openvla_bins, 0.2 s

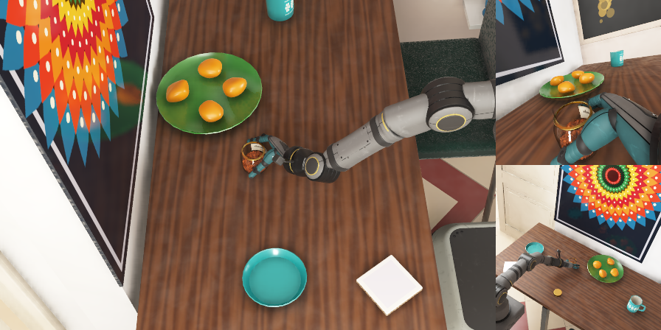R 10 -17 1677, -77 37 52, -1 -82 57, 81, tips 13 -10 103, 18 89 104, 3 90 105. Camera 1390, -10 -57 -82

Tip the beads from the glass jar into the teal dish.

127 128 128 128 129 128 255 128 128 128 128 128 128 128 128 128
